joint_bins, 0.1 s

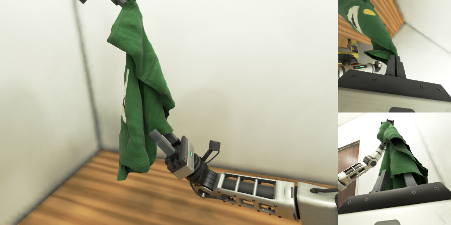R joints 77 9 -105 68 -118 -74 30, 473 118 1122, -4 67 74, 100 6 0, 41. L joints 131 26 -82 32 -38 110 66, 468 168 1398, 4 -77 -64, 43 -57 70, 2. Torso joints 390. Base. Head 11 21. Camera 131 18 1303, 92 19 -35, 20 -98 0

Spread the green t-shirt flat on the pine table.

128 128 128 129 128 129 127 74 128 128 128 128 128 128 128 4 128 128 128 128 128 128
